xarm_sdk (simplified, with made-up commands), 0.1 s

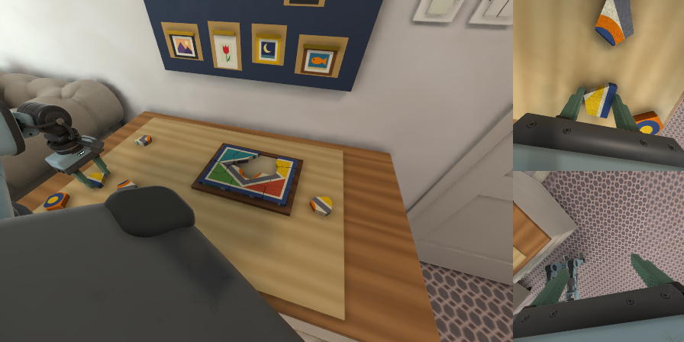R 376 -446 333, 0 0 -100, 0 -100 0, 110. L 160 701 26, 1 0 -100, -92 -40 -1, 48. Base. Head 43 46. Camera 196 55 477, 51 48 -71, 68 -73 0
right.set_servo_cartesian([376.1, -446.0, 333.0, 180.0, -0.1, 0.0])
right.set_gripper_position(850)
left.set_servo_cartesian([159.8, 700.8, 25.8, -179.7, -0.2, -66.3])
left.set_gripper_position(375)
base.move(0.0, 0.0, 0.0)
head.move(42.9, 45.6)

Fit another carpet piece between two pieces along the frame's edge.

left.set_servo_cartesian([159.7, 700.7, 26.1, -179.6, -0.1, -66.4])
left.set_gripper_position(362)
base.move(-0.1, 0.2, 0.0)
